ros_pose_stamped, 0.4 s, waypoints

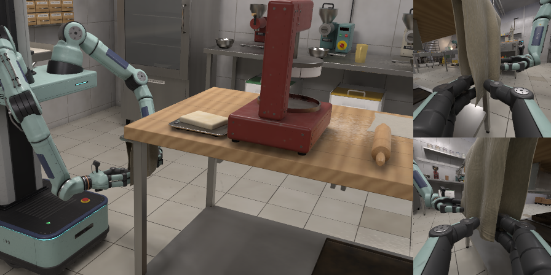R 592 -69 598, 47 88 0, 88 -47 0, 11, tips 0 -16 176, 15 18 178, -15 18 178. L 591 101 588, 47 -88 0, -88 -47 0, 6, tips 0 14 177, 15 -13 179, -15 -16 178. Camera 1608 -1515 1384, -39 86 -33, 90 43 5
right_pose: {position: {x: 0.5923, y: -0.0691, z: 0.5976}, orientation: {x: -0.605, y: -0.365, z: -0.607, w: 0.364}}
right_gripper: {position: 0.0109}
right_thumb: {thumb_x: 0.0000, thumb_y: -0.0159, thumb_z: 0.1764}
right_index: {index_x: 0.0152, index_y: 0.0175, index_z: 0.1779}
right_middle: {middle_x: -0.0152, middle_y: 0.0175, middle_z: 0.1779}
left_pose: {position: {x: 0.5914, y: 0.1007, z: 0.5878}, orientation: {x: 0.607, y: -0.364, z: 0.607, w: 0.363}}
left_gripper: {position: 0.0059}
left_thumb: {thumb_x: 0.0000, thumb_y: 0.0143, thumb_z: 0.1768}
left_index: {index_x: 0.0152, index_y: -0.0126, index_z: 0.1786}
left_middle: {middle_x: -0.0152, middle_y: -0.0155, middle_z: 0.1781}

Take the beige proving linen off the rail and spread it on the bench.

right_pose: {position: {x: 0.5923, y: -0.0691, z: 0.5976}, orientation: {x: -0.605, y: -0.366, z: -0.607, w: 0.363}}
right_gripper: {position: 0.0000}
right_thumb: {thumb_x: 0.0000, thumb_y: -0.0078, thumb_z: 0.1764}
right_index: {index_x: 0.0152, index_y: 0.0098, index_z: 0.1779}
right_middle: {middle_x: -0.0152, middle_y: 0.0098, middle_z: 0.1779}
left_gripper: {position: 0.0000}
left_thumb: {thumb_x: 0.0000, thumb_y: 0.0055, thumb_z: 0.1769}
left_index: {index_x: 0.0152, index_y: -0.0035, index_z: 0.1778}
left_middle: {middle_x: -0.0152, middle_y: -0.0077, middle_z: 0.1781}
